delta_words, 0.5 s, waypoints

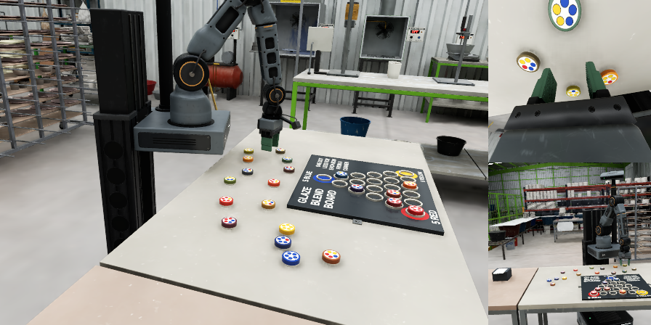R 110 414 1299, 0 100 0, -44 0 -90, 51. Base. Camera 464, 1 35 94, 100 -4 0

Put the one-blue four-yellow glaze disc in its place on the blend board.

R right 1 near 1 tipaway 0 B429495586
